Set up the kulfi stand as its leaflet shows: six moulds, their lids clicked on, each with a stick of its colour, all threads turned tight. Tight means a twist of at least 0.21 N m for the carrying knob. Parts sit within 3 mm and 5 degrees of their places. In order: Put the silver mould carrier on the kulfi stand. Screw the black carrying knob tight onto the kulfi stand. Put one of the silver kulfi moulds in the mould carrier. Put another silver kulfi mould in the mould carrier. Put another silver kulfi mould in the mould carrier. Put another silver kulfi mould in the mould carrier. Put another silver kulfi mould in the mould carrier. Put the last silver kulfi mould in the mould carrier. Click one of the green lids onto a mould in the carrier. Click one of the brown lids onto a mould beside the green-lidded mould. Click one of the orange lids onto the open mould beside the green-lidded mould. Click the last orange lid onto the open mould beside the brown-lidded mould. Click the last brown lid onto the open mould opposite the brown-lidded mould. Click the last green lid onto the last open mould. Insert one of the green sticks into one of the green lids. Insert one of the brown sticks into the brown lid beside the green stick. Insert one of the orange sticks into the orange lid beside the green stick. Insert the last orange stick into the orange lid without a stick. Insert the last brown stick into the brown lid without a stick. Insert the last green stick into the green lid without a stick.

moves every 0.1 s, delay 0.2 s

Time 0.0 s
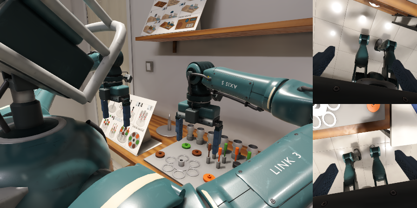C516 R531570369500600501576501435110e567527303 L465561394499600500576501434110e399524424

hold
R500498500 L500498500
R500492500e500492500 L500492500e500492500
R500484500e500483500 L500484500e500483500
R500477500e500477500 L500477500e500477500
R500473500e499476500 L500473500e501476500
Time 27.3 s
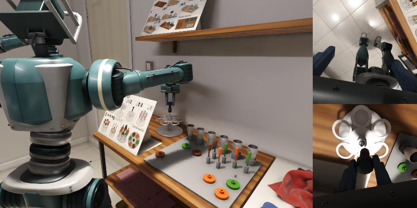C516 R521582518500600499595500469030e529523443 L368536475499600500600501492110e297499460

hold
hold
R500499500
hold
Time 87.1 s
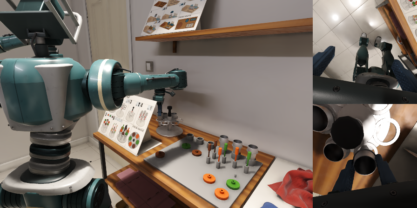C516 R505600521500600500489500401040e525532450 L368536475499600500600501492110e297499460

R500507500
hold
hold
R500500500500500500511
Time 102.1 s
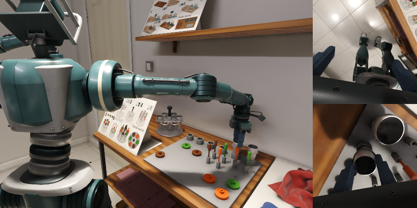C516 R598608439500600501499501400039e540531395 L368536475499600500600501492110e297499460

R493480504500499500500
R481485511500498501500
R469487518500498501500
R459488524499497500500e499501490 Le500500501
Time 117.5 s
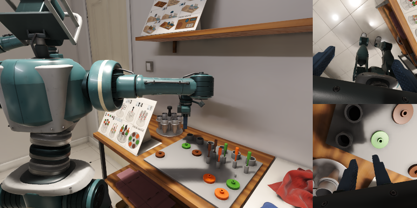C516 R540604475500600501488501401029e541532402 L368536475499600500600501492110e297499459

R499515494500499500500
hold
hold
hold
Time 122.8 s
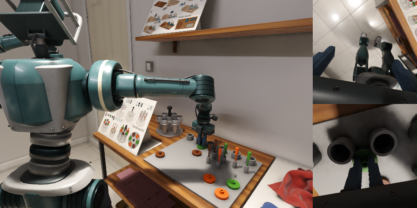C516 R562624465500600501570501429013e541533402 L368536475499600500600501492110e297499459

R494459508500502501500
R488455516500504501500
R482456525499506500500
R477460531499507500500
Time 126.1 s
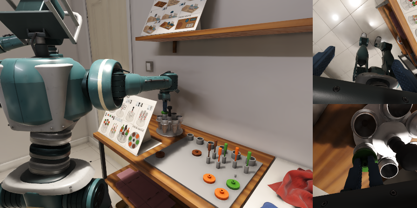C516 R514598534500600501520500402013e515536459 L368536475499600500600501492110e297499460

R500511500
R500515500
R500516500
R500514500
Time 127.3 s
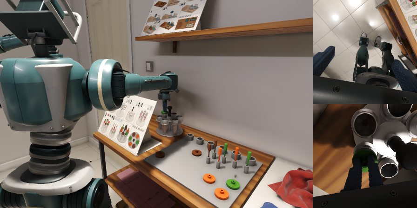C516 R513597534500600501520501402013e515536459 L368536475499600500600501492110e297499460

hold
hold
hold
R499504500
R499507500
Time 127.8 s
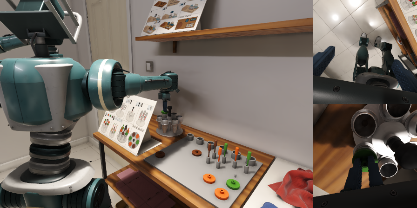C516 R514597534500600501520500402013e515536459 L368536475499600500600501492110e297499460

R499508500
R500507500
R500505500
R500502500500500500514
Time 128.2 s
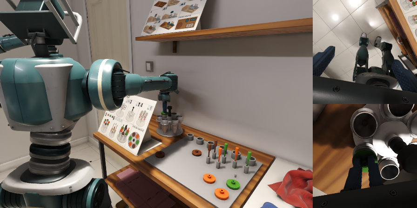C516 R513600534500600501520500402013e515537459 L368536475499600500600501492110e297499460

hold
hold
hold
hold
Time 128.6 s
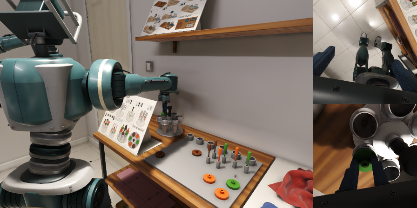C516 R514601534500600500520500402027e515537460 L368536475499600500600501492110e297499460

hold
R500486500
R500472500
R500462500e503480499
R500460497500500500503
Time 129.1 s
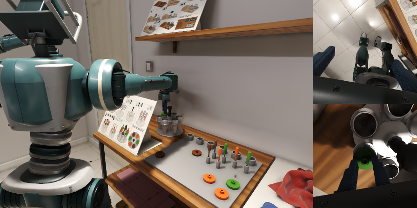C516 R513597535500600501520501402027e515537459 L368536475499600500600501492110e297499460

R502466486
R505475472
R507484458500501501500
R507491448
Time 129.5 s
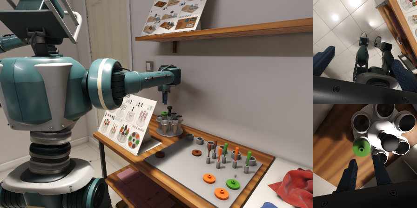C516 R514582531500600501520501402030e519529457 L368536475499600500600501492110e297499460

R507498443499501500500
R506502443499501500500
R505505443
R504506443499501501500
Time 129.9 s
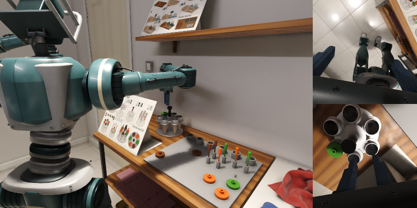C516 R516579509500600501519501402030e532528438 L368536475499600500600501492110e297499460

R502507443
R500508443499502500500
R498510444
R496513444
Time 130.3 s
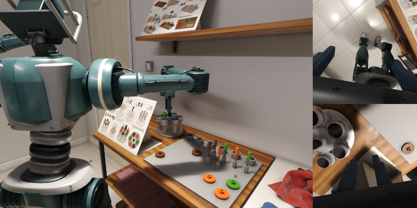C516 R516581485500600501517501402030e539529416 L368536475499600499600501492110e297499460

R493518446499501501500e501502451
R490523449e498502455
R486529454e496501462
R484535460499501500500e496498472
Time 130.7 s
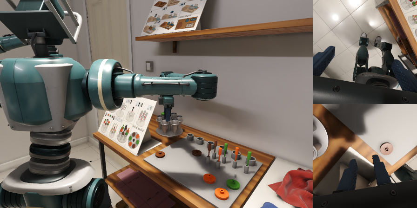C516 R513588462500600501515501401030e540529394 L368537475499600499600501492110e297499460

R484542470e498498488
R487545480e501499501
R492540489
R496529495
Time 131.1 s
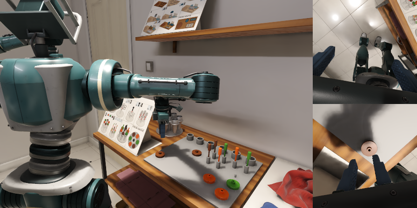C516 R506604447500600500514500401030e538529382 L368536474499600500600501492110e297499460

R499515498
R500505500
hold
hold
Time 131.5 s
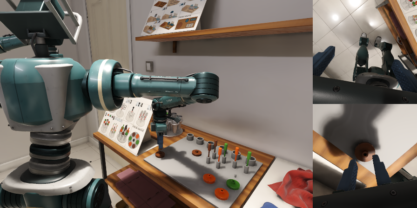C516 R505614445500600500515500401030e539529386 L368536475499600500600501492110e297499460

R500512500
R500523499501500501500
R499525499
R500520500
R500511500
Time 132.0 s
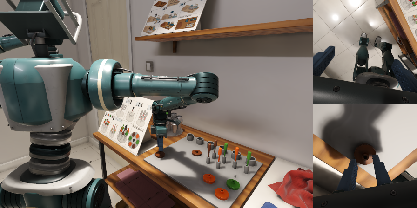C516 R505619445500600500515500401030e539530388 L368536475499600500600501492110e297499460

hold
hold
hold
R500501500500500500470
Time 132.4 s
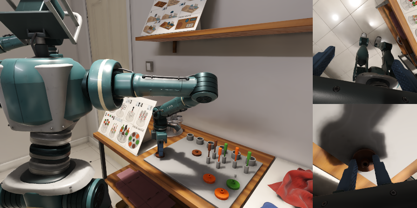C516 R505624445499600501515501401030e540530391 L368536475499600500600501492110e297499460

hold
hold
hold
hold
hold
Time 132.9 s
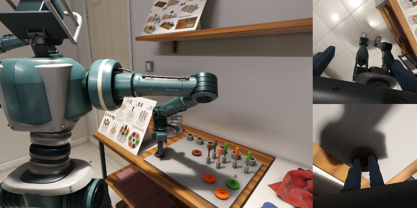C516 R505624445499600501515501401014e540530391 L368536475499600500600501492110e297499460

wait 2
R502487501500501500500
R507474503500502500500
R518465509500505500500
R529465514500508500500e497499480
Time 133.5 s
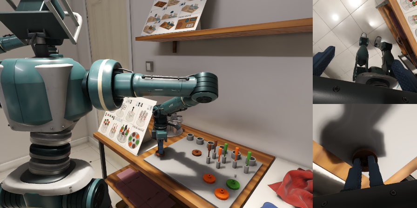C516 R505621446499600501514501401014e540530390 L368536475499600500600501492110e297499460

R537469520500510500500e498502488
R542474524500512500500e500504499
R543480528499513500500
R542484531500513499500
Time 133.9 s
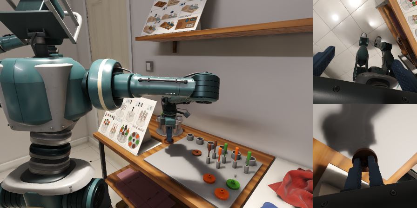C516 R518607452499600501502501400014e538529382 L368536475499600500600501492110e297499460

R540486535500513499500
R538488539500513499500
R533489543500513500500
R527490546500513499500
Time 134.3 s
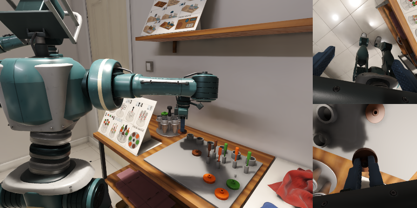C516 R536600465499600501482500402014e540530389 L368536475499600500600501492110e297499460

R519490550500513499500
R511490553500514499500
R502491554500514499500
R494491554500513499500
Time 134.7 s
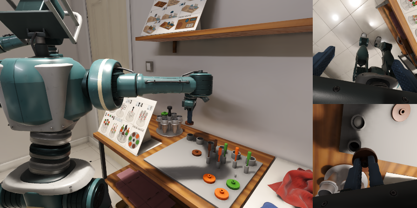C516 R547595484499600500464500407014e541531407 L368536475499600500600501492110e297499460

R487491553500513499500e482497552
R482491552501514499500e479495550
R477491550501514499500
R473493548500513499500
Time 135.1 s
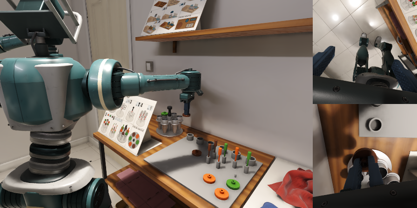C516 R545591507499600500446499416014e536531430 L368536475499600500600501492110e297499460

R471495545500513499500
R471499541500512499500
R477504530500509499500
R484507519501506499500
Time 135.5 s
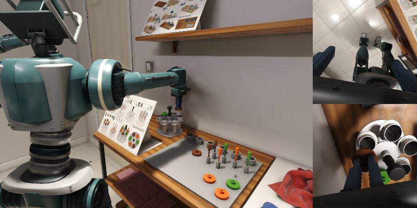C516 R534588527499600500430499428014e524530451 L368536475499600500600501492110e297499460

R493505509
R498502503500501500500
hold
R500500500500500500500
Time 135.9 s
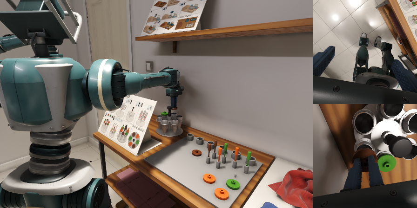C516 R529590534500600500425500434014e515531460 L368536475499600500600501492110e297499460

hold
hold
hold
hold
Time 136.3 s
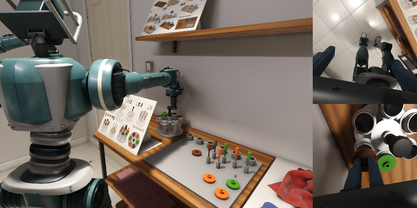C516 R529591534500600500425500434014e514531461 L368536475499600500600501492110e297499460

R501509499
R501517499
R501519499
R500514500501500500500
R500511499
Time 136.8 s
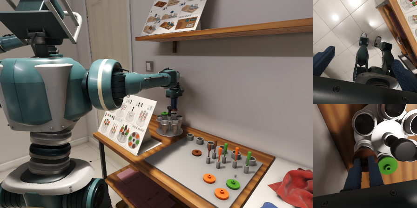C516 R529594534500600500425500434014e514533461 L368536475499600500600501492110e297499460

R501510500
R500510500
R500510500
R500511500
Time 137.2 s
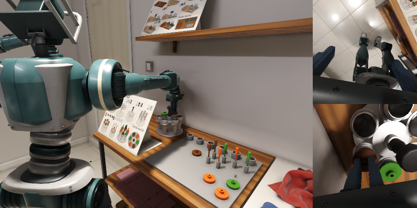C516 R529599534500600501425501434014e514535461 L368536475499600500600501492110e297499460

R500515500
hold
hold
R500507500
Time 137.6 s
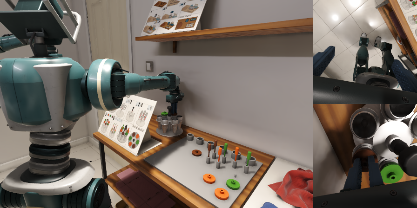C516 R529601534500600502425501434014e514536461 L368536474499600500600501492110e297499460

R500499500
R500493500
R500488500
R500490499
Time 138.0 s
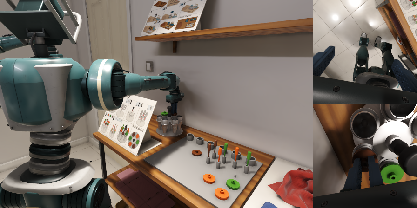C516 R529601534500600501425501434014e514536461 L368537475499600500600501492110e297499460

hold
hold
hold
hold
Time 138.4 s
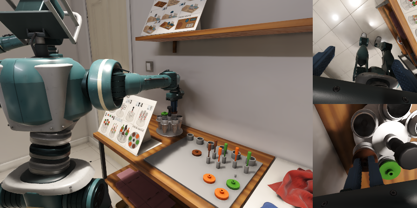C516 R529597534500600501425501434014e515535460 L368536475499600500600501492110e297499460

R499503501
R499506501
R500508501
R501507501
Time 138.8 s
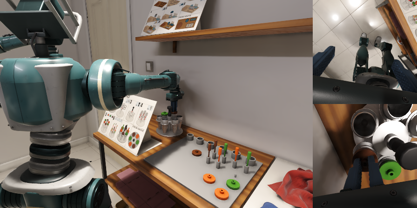C516 R529598534500600501425500434014e514535460 L368536475499600500600501492110e297499460

R500505500
R499502500500500500513
R500500500
hold
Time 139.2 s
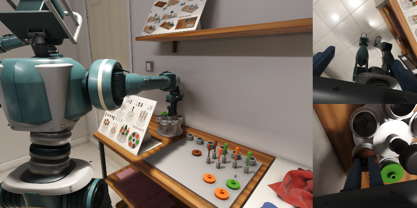C516 R529601534500600501425500434015e513536461 L368536475499600500600501492110e297499460

hold
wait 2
R501491500
R505482498500499500503
R517480492500498500500
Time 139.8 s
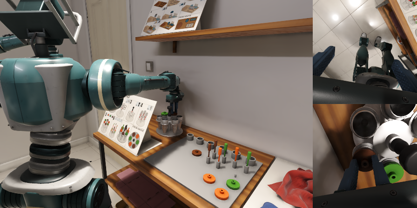C516 R529601534500600501425500434027e513536461 L368536475499600500600501492110e297499460

R529484484500497500500
R538489475500496501500
R540493468500495501500
R538496461500494500500
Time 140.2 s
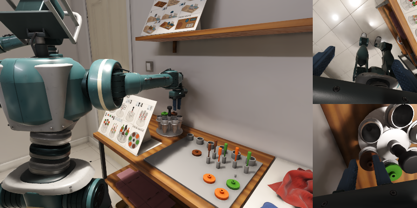C516 R536594531500600501427501432030e518533458 L368536475499600500600501492110e297499460

R533498456500494500500
R528499452499494500500
R524500449499494500500
R519501448500494500500
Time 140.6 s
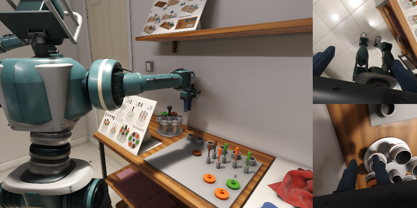C516 R551591514500600501432501426030e530531442 L368536475499600500600501492110e297499460

R516502446500495500500
R513501446499494501500
R510501445499494501500
R507501445500494501500
